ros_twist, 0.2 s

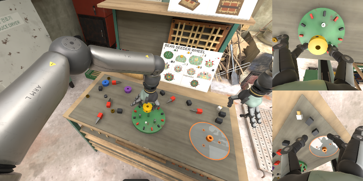R 506 -564 142, -1 0 -100, -88 -47 0, 55, tips 0 -38 145, 23 101 131, 0 35 146, -23 101 131. L 538 -69 133, 2 1 -100, -35 -94 -2, 47, tips 0 34 144, 23 -83 143, 0 -30 146, -23 -89 140. Base. Head 0 48. Camera 134 -5 724, 67 0 -75, 0 -100 0

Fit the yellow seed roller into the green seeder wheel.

right_twist: {linear: {x: 0.001, y: 0.002, z: 0.001}, angular: {x: 0.00, y: 0.00, z: 0.00}}
right_gripper: {position: 0.056}
right_thumb: {thumb_x: 0.000, thumb_y: 0.000, thumb_z: 0.000}
right_index: {index_x: 0.000, index_y: 0.000, index_z: 0.000}
right_middle: {middle_x: 0.000, middle_y: 0.000, middle_z: 0.000}
right_ring: {ring_x: 0.000, ring_y: 0.000, ring_z: 0.000}
left_twist: {linear: {x: -0.008, y: -0.021, z: -0.018}, angular: {x: -0.01, y: 0.00, z: -0.11}}
left_gripper: {position: 0.032}
left_thumb: {thumb_x: 0.000, thumb_y: 0.000, thumb_z: 0.000}
left_index: {index_x: 0.000, index_y: 0.000, index_z: 0.000}
left_middle: {middle_x: 0.000, middle_y: 0.000, middle_z: 0.000}
left_ring: {ring_x: 0.000, ring_y: 0.000, ring_z: 0.000}
cmd_vel: {linear: {x: 0.000, y: 0.000}, angular: {z: 0.00}}
head: {pan: 0.00, tilt: 0.00}
